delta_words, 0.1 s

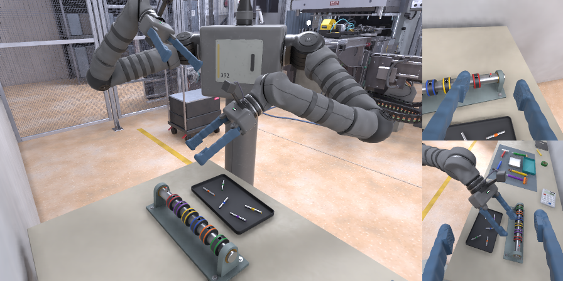R -79 106 744, 57 55 -61, -54 -31 -78, 124. L -40 307 591, -79 56 -27, -33 0 95, 70. Camera 480, -1 43 90, 100 1 0

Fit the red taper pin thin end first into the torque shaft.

done
